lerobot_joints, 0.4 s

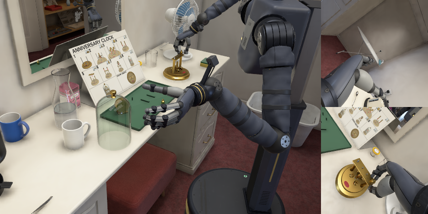R joints 37 106 -76 112 73 -14 20, 372 -512 137, 0 0 -100, 100 4 0, 23, tips 15 28 124, 24 66 126, 6 66 126, -9 40 66, -21 39 59. L joints -10 25 33 130 -20 -53 138, 447 562 390, 97 20 12, 19 -98 10, 96, tips 15 12 123, 21 -106 124, 4 -106 125, -13 -107 122, -28 -104 102. Torso joints 734. Camera 373 1229 762, 5 -86 -51, -99 -9 5
{"right_j1.pos": 36.7, "right_j2.pos": 106.1, "right_j3.pos": -75.8, "right_j4.pos": 112.3, "right_j5.pos": 72.7, "right_j6.pos": -13.9, "right_j7.pos": 20.2, "right_grip.pos": 24, "right_thumb_x.pos": 14.9, "right_thumb_y.pos": 27.6, "right_thumb_z.pos": 124.3, "right_index_x.pos": 24.1, "right_index_y.pos": 66.0, "right_index_z.pos": 125.6, "right_middle_x.pos": 5.8, "right_middle_y.pos": 65.7, "right_middle_z.pos": 125.5, "right_ring_x.pos": -9.5, "right_ring_y.pos": 40.4, "right_ring_z.pos": 65.9, "right_little_x.pos": -21.4, "right_little_y.pos": 38.9, "right_little_z.pos": 59.5, "left_j1.pos": -9.8, "left_j2.pos": 24.9, "left_j3.pos": 33.1, "left_j4.pos": 130.5, "left_j5.pos": -19.7, "left_j6.pos": -53.3, "left_j7.pos": 137.6, "left_grip.pos": 100, "left_thumb_x.pos": 15.0, "left_thumb_y.pos": 12.0, "left_thumb_z.pos": 123.1, "left_index_x.pos": 21.1, "left_index_y.pos": -105.7, "left_index_z.pos": 124.2, "left_middle_x.pos": 4.0, "left_middle_y.pos": -106.2, "left_middle_z.pos": 125.3, "left_ring_x.pos": -12.6, "left_ring_y.pos": -106.9, "left_ring_z.pos": 121.5, "left_little_x.pos": -28.2, "left_little_y.pos": -104.4, "left_little_z.pos": 102.2, "t1.pos": 734.0}

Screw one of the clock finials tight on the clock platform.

{"right_j1.pos": 38.1, "right_j2.pos": 105.5, "right_j3.pos": -76.7, "right_j4.pos": 109.6, "right_j5.pos": 98.1, "right_j6.pos": -14.0, "right_j7.pos": -10.6, "right_grip.pos": 24, "right_thumb_x.pos": 14.8, "right_thumb_y.pos": 27.7, "right_thumb_z.pos": 124.3, "right_index_x.pos": 24.1, "right_index_y.pos": 65.9, "right_index_z.pos": 125.6, "right_middle_x.pos": 5.8, "right_middle_y.pos": 65.8, "right_middle_z.pos": 125.5, "right_ring_x.pos": -9.5, "right_ring_y.pos": 40.6, "right_ring_z.pos": 66.0, "right_little_x.pos": -21.3, "right_little_y.pos": 39.0, "right_little_z.pos": 59.1, "left_j1.pos": -9.9, "left_j2.pos": 24.8, "left_j3.pos": 33.0, "left_j4.pos": 130.3, "left_j5.pos": -19.8, "left_j6.pos": -53.0, "left_j7.pos": 137.7, "left_grip.pos": 100, "left_thumb_x.pos": 15.0, "left_thumb_y.pos": 12.0, "left_thumb_z.pos": 123.1, "left_index_x.pos": 21.1, "left_index_y.pos": -105.6, "left_index_z.pos": 124.2, "left_middle_x.pos": 4.0, "left_middle_y.pos": -106.2, "left_middle_z.pos": 125.3, "left_ring_x.pos": -12.6, "left_ring_y.pos": -106.9, "left_ring_z.pos": 121.5, "left_little_x.pos": -28.2, "left_little_y.pos": -104.4, "left_little_z.pos": 102.2, "t1.pos": 735.3}
